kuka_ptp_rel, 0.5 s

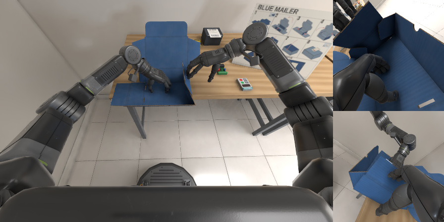R joints 65 41 -47 83 109 -82 -57, 500 -153 978, 0 25 -97, -1 97 25, 89, tips 15 -4 125, 21 99 126, 4 101 125, -12 102 121, -28 101 104. L joints 65 24 -60 78 87 -74 -47, 514 39 877, 1 0 -100, 0 100 0, 61, tips 15 -10 124, 21 -87 125, 4 -86 124, -12 -87 122, -27 -89 109. Torso joints 279. Base. Head 0 55. Camera 87 -2 1355, 53 0 -85, 0 -100 0

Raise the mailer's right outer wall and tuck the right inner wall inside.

R: PTP_REL {A1 -1.96, A2 3.93, A3 3.82, A4 -3.92, A5 5.91, A6 -3.18, A7 -6.58}
R: GRIP(92.2)
R: SET_index({index_x 1.0, index_y 0.6, index_z -1.0})
L: PTP_REL {A1 0.10, A2 0.05, A3 0.03, A4 0.13, A5 0.02, A6 -0.08, A7 0.11}
L: GRIP(63.8)
SET_torso({t1 -0.9})
